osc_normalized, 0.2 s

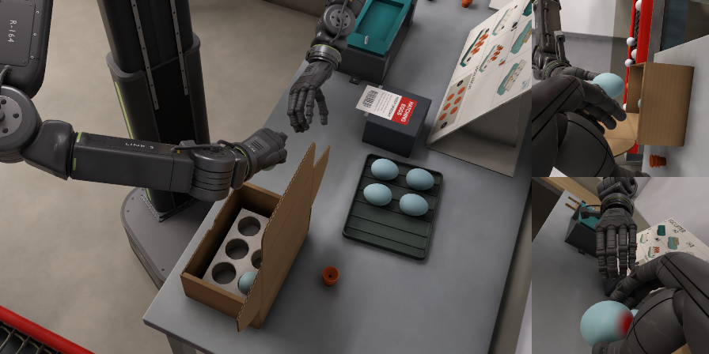R 411 -32 166, -18 31 -93, -14 93 34, 37, tips 13 13 104, 20 63 105, 5 63 105, -8 35 50, -18 34 45. L 375 104 134, 68 -24 -69, 2 95 -31, 53, tips 12 -7 104, 18 -72 106, 3 -72 106, -10 -72 102, -23 -74 92. Base. Camera 922 -400 989, -47 34 -82, 58 81 0

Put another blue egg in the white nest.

[0.160, -0.122, -0.032, -0.100, -0.143, -0.115, 0.45, 0.000, 0.000, 0.000, 0.000, 0.000, 0.000, 0.000, 0.000, 0.000, 0.000, 0.000, 0.000, 0.000, 0.000, 0.000, 0.183, 0.062, -0.045, 0.072, 0.124, 0.162, -0.32, 0.000, 0.000, 0.000, 0.000, 0.000, 0.000, 0.000, 0.000, 0.000, 0.000, 0.000, 0.000, 0.000, 0.000, 0.000, 0.000, 0.000, 0.000]
